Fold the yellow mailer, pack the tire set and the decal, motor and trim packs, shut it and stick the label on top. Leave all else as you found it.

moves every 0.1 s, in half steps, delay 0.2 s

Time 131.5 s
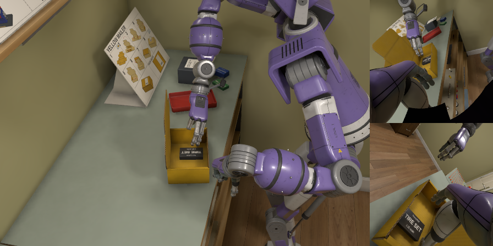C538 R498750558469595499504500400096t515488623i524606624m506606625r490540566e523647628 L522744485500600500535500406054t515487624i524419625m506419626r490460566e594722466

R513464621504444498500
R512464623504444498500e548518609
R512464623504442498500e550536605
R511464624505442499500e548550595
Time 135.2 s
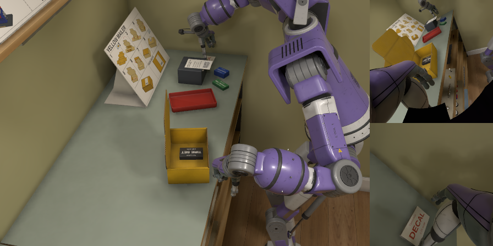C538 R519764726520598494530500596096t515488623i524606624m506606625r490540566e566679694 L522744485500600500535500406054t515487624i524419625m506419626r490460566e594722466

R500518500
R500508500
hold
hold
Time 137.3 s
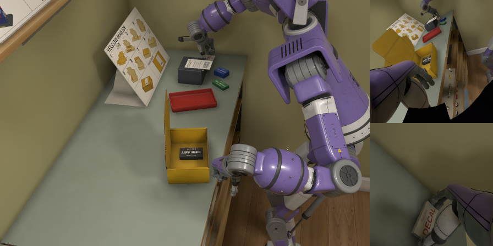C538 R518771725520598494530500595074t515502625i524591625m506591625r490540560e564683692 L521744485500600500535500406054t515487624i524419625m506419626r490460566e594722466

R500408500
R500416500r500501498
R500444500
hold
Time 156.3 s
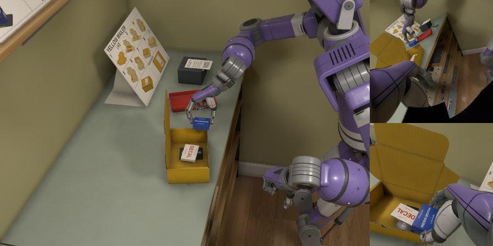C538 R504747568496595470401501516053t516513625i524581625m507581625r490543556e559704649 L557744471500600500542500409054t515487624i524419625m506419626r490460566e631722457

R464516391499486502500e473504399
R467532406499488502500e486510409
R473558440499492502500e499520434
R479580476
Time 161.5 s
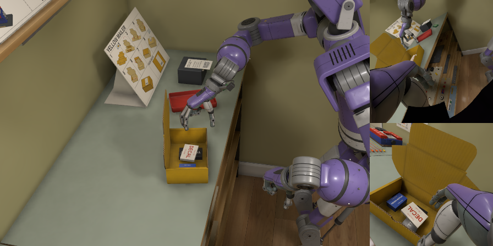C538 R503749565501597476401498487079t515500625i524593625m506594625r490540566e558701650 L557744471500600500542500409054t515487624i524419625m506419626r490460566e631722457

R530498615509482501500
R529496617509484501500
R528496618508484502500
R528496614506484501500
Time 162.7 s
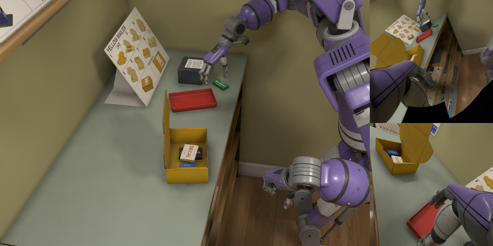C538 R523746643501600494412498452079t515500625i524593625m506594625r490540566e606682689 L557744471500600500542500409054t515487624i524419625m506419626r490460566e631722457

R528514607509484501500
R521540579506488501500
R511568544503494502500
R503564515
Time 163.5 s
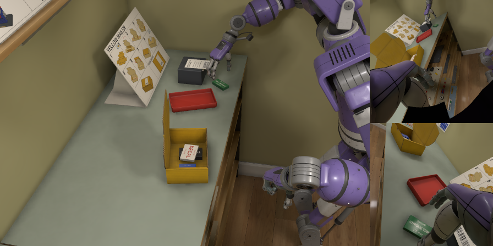C538 R530758670500600500420500441079t515500625i524593625m506593625r490540566e615681690 L557744471500600500542500409054t515487624i524419625m506419626r490460566e631722457

R502532504500498500500t500504499i500493500m500494500
R507560504501496498500t500510500i500487500m500488500e483512497
R507566504t500513500i500487500m500488500e477514496
R502554504t500513500i500487500m500488500
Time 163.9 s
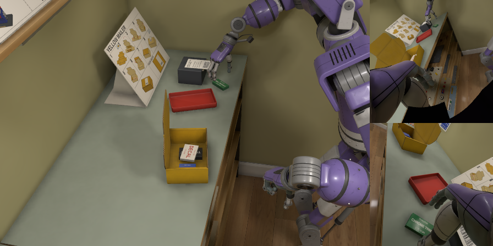C538 R530762670500600500420500440072t515502624i524589625m506590625r490540566e615682690 L557744471500600500542500409054t515487624i524419625m506419626r490460566e631722457

R502536501t500511500i500488500m500488500
R501520498t500510500i500488500m500488500
R500508500t500509500i500488500m500488500
Rt500510500i500495500
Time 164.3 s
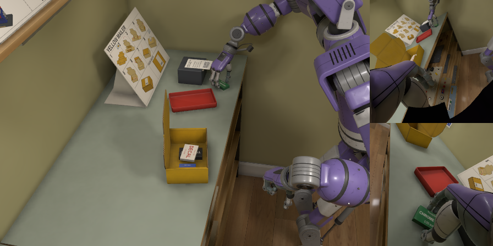C538 R531772670501600501421501439040t515517624i524572625m506574625r490540566e611685689 L557744471500600500542500409054t515487624i524419625m506419626r490460566e631722457

Rt500501499i499499499m500499499
Rt501507498i499498499m500498498r500501499
Rt501512497i499494498m500495497r500500497
Rt501514498m500494498
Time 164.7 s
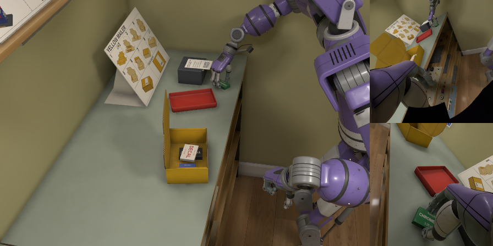C538 R531773670501600501421501439033t515520625i524567625m506569626r490540566e610685689 L557744471500600500542500409054t515487624i524419625m506419626r490460566e631722457

Rt501514497i499492498m500493498r500500497
Rr500500497
hold
Rr500500497
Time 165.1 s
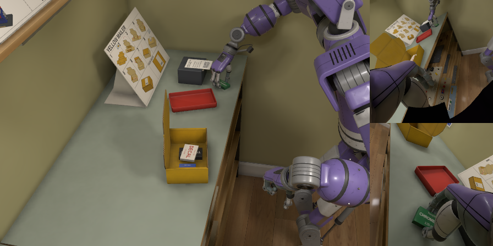C538 R531773670501600501421501439031t515521624i524567625m507568625r490540562e610685689 L557744471500600500542500409054t515487624i524419625m506419626r490460566e631722457

hold
R500496500r500501497
R500478500
R500454500
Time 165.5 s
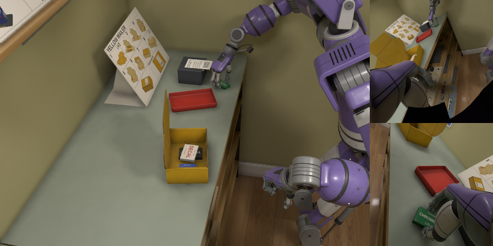C538 R531773670501600501421501439031t515521624i524567625m507568625r490540559e610685689 L557744471500600500542500409054t515487624i524419625m506419626r490460566e631722457

R500432500r500501499
R500418500
R498410499
R498414499r500501499
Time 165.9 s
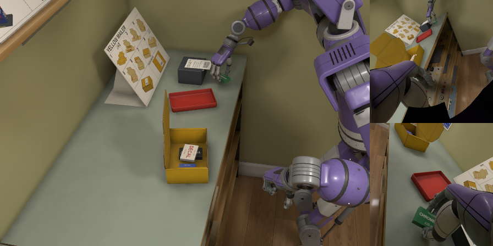C538 R531762670500600501421501439031t515521624i524567625m507568625r490542557e614682690 L557744471500600500542500409054t515487624i524419625m506419626r490460566e631722457

R500448500
R500480500
hold
R500500500
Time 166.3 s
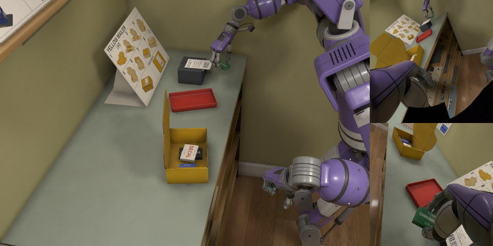C538 R531748670501600501421501439031t515521624i524567625m507568625r490543556e618678690 L557744471500600500542500409054t515487624i524419625m506419626r490460566e631722457

R498500492
R486500452499506502500
R473500408500512500500
R467500386500514500500
R466500380500516500500
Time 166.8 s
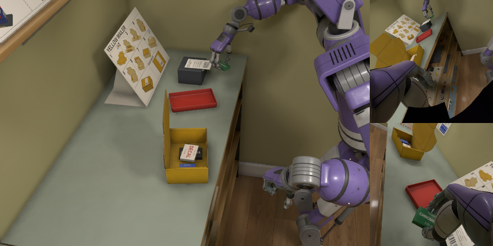C538 R530748666500600501420501441031t515521624i524567625m507568625r490543556e617678690 L557744471500600500542500409054t515487624i524419625m506419626r490460566e631722457

R467500381499516502500e435516488
R466498383499516502500
R465498382500516500500
R466500383498518499500
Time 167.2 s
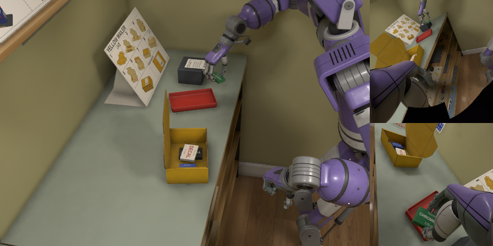C538 R523748642501600501414501450031t515521624i524567625m507568625r490543556e606682689 L557744471500600500542500409054t515487624i524419625m506419626r490460566e631722457

R467500381499518502500
R466500380499516502500e403530443
R465498385500516500500e404526435
R465498382500516500500e404526423
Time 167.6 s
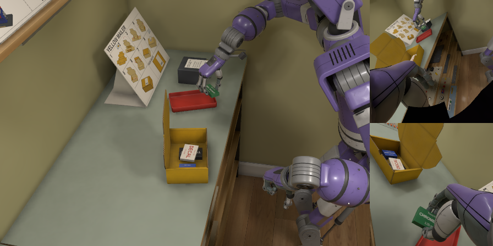C538 R515748617501600501408501461031t515521624i524567625m507568625r490543556e588688681 L557744471500600500542500409054t515487624i524419625m506419626r490460566e631722457

R468500384500516500500e413526415
R468500384500516500500e419524404
R467500381499516502500e424520396
R466502383499516502500
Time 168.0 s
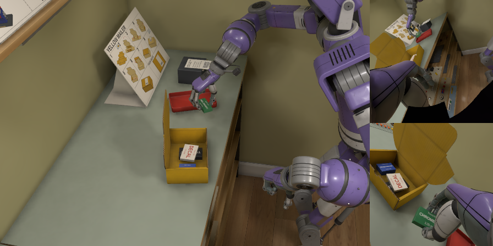C538 R508748596501600501405501470031t515521624i524567625m507568625r490543556e568693666 L557744471500600500542500409054t515487624i524419625m506419626r490460566e631722457

R466500383500516500500
R468506389500514500500
R469532410501512503500e472516398
R471558439501508503500
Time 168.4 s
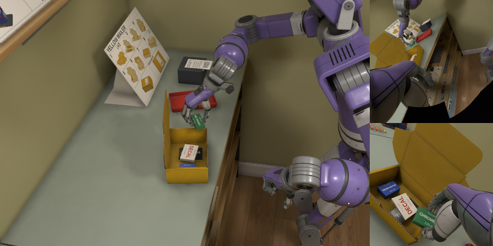C538 R500748568501600500401501483031t515521624i524567625m507568625r490543556e553697643 L557744471500600500542500409054t515487624i524419625m506419626r490460566e631722457

R477570472
R485572494
R494554503
R498536503
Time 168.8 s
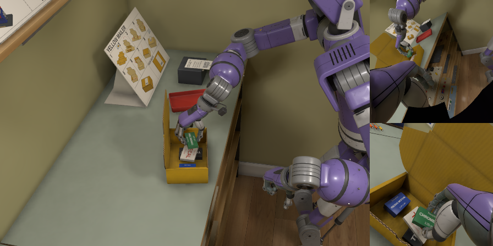C538 R494758554501600501401501490031t515521624i524567625m507568625r490543556e549702626 L557744471500600500542500409054t515487624i524419625m506419626r490460566e631722457

R499518502
hold
R502504501
hold
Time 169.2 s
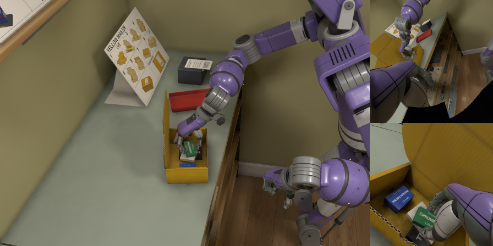C538 R493766554500600501401500489031t515521624i524567625m507568625r490543556e551706624 L557744471500600500542500409054t515487624i524419625m506419626r490460566e631722457

Rt501511498i499495499m499495498 L495500501503496499500t500503500i500498500m500498500
Rt500504500i500498500m500498500 L467500513515478502500t500509500i500492500m500492500
Rt500499500i500501500m500501500 L435500524529458503500t500514500i500487500m500487500
Rt500499500i500501500 L421502532536448502500t500517500i500484500m500484500
Rt500498500i500502500m500502500 L418502533537446503500t500517499i500486500m500483500
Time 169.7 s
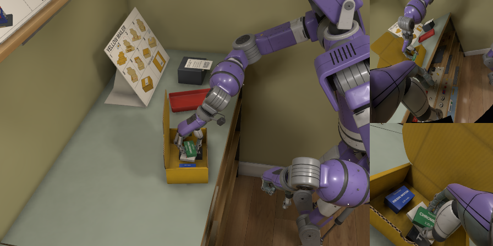C538 R493766554500600500401500489032t515521624i524567625m506568625r490543556e551707624 L554744472500600504548504412060t515491624i524416625m506416626r490460566e630723457

Rt500498500i500503500m500503500 L418502533537444503500
Rt500495500i500509500m500508500r500499502 L421502532536446505500i500495499
Rt500492500i500515500m500514500r500499505 L420504534536444505500i500497499
R499496502t500494500i500517500m500515500r500499505 L422504535536446505500
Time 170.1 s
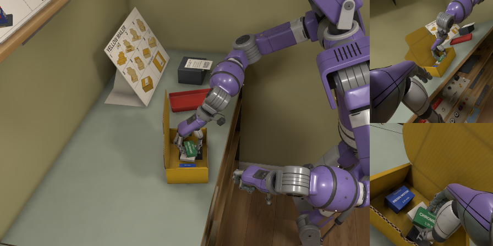C538 R493766554500600500401500489035t515518624i524568625m506569625r490543556e551707624 L540744479494596526573522435096t515510624i524398625m506397626r490460566e625730463

R503468502t500498500i500514500r500499506e492480509 L421502537537444503500e477552570
R511432502i500505500m500501500r500499505e486464515 L421502537537444503500e473554582
R518412501i500497500m500497500r500499504e487458518 L422502538536444505500
R523406500499502502500i500495500m500496500e490460517 L421504540536444505500
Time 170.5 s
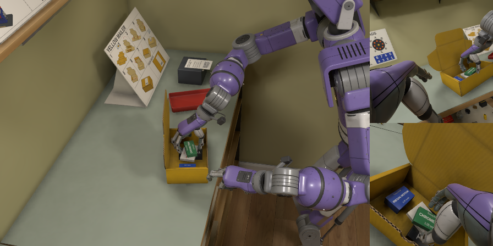C538 R493765554500600501401500489057t514512624i524584625m506584625r490542561e550705625 L523745487478586545590535476096t515512623i524396625m506394626r490460566e620740474

R524400498495502504500i500496500e490458517 L419504539535446504500e461536598
R525392496494504506500r500500501 L414506540533450503500e459524578
R525388496493504508500 L414508540523464504500e454510538
R526388495493504508500 L416508537512480503500e449498505
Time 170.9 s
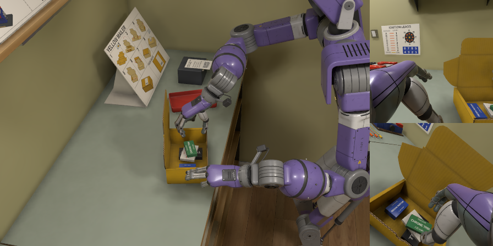C538 R498744554498600499401498490055t514512624i524582625m506582625r490540565e548697629 L503745497454571554589536528096t515512623i524396625m506394626r490460566e613749493

R526390495493504508500 L419510531e441492493
R526386495495504509500 L423510529500496500500e438492503
R518388497492506509500 L452508518
R505394496491506511500 L484502507
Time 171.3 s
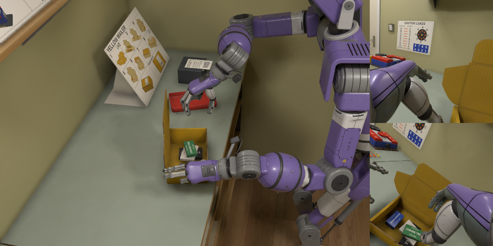C538 R503720553491599494401491494055t514512624i524582625m506582625r490540566e546687631 L485746504444564553582533547096t515512623i524396625m506394626r490460566e602750497

R467418492491506511500
R428454493491506511500
R401490495491506511500e497496489 L498502499
R393512497494504510500
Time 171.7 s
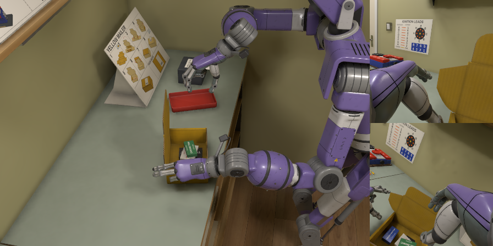C538 R503699551483598489402483499054t514512624i524582625m506582625r490540566e545678630 L479747507444564553582533547096t515512623i524396625m506394626r490460566e597749498

R397526498495502509500
R415528499
R446522501
hold
